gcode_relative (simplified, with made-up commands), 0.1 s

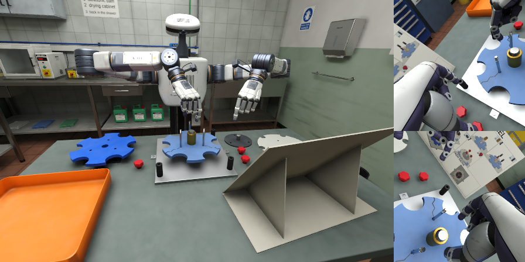R 506 -10 170, 0 0 -100, 84 54 0, 35, tips 15 12 125, 15 81 125, 6 43 74, -10 41 66, -22 39 60. L 530 179 179, -10 -15 -98, -82 57 0, 54, tips 15 1 124, 15 -94 126, 6 -43 74, -10 -41 66, -21 -39 59. Base. Camera 1155 -106 420, -88 17 -44, 17 98 3

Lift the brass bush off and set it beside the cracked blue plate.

T1 G91 G1 X0.2 Y0.4 Z-10.1 A-0.1 B-0.2 C-0.3 S35.1
